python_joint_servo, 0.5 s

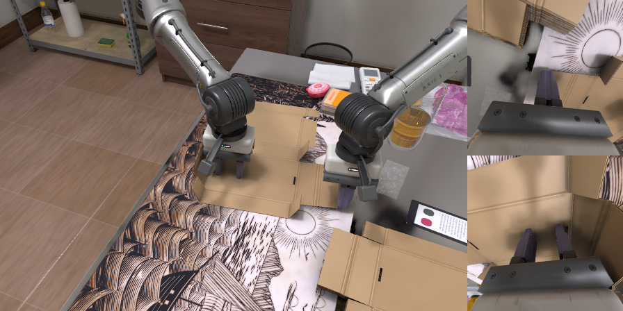R joints 81 9 -103 61 89 -74 -132, 622 -32 16, 0 0 -100, 9 -100 0, 36. L joints 92 29 -119 76 90 -58 -125, 641 208 25, 17 2 -99, 9 -100 -1, 0. Torso joints 235. Base. Camera 1160 153 605, -68 -22 -70, -31 95 0
right.servo_j([1.422, 0.161, -1.790, 1.071, 1.557, -1.289, -2.302])
right.gripper.move(0.036)
left.servo_j([1.601, 0.498, -2.076, 1.331, 1.563, -1.005, -2.184])
left.gripper.move(0.000)
torso.move(0.235)
base.move(0.000, 0.000, 0.000)

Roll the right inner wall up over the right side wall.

right.servo_j([1.411, 0.161, -1.795, 1.073, 1.553, -1.280, -2.298])
left.servo_j([1.598, 0.501, -2.092, 1.333, 1.568, -0.982, -2.185])
